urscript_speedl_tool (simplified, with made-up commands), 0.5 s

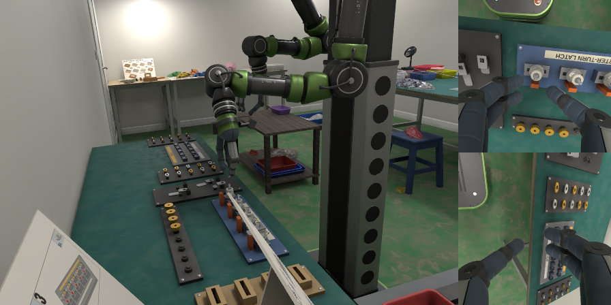R 52 260 1297, -42 88 -22, -78 -48 -40, 26, tips 0 -22 145, 12 21 147, -12 21 147. L -20 336 888, -2 100 5, 31 5 -95, 29, tips 0 23 146, 12 -22 147, -12 -22 147. Base. Camera 450, -2 31 95, 100 6 0

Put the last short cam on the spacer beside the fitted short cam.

right: speedl(in_tool([-0.001, 0.000, 0.000, 0.00, 0.00, 0.00]), a=5)
right: rq_move(203)
right: set_thumb([0.000, 0.000, 0.000])
right: set_index([0.000, 0.000, 0.000])
right: set_middle([0.000, 0.000, 0.000])
left: speedl(in_tool([0.006, -0.168, 0.115, -0.02, -0.01, 0.02]), a=5)
left: rq_move(198)
left: set_thumb([0.000, 0.000, 0.000])
left: set_index([0.000, 0.000, 0.000])
left: set_middle([0.000, 0.000, 0.000])
set_base([0.000, 0.000, 0.000])
